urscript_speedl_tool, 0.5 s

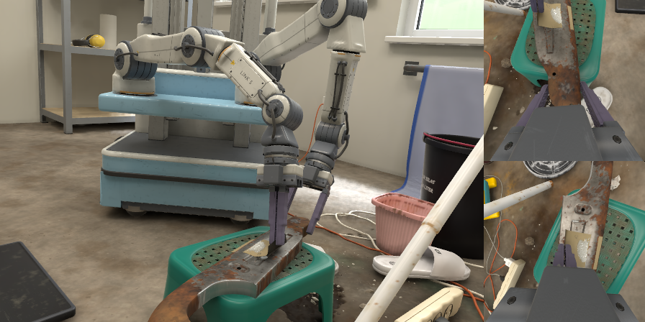R 93 312 683, 2 92 -40, -86 22 46, 2. L 155 349 850, -33 82 -48, -83 -1 55, 63. Camera 512, 2 24 97, 100 -9 0

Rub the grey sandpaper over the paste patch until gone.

speedl(in_tool([0.023, 0.001, 0.025, 0.04, 0.00, 0.02]), a=5) # right
rq_move(243) # right
speedl(in_tool([0.000, 0.000, 0.000, 0.00, 0.00, 0.00]), a=5) # left
rq_move(63) # left
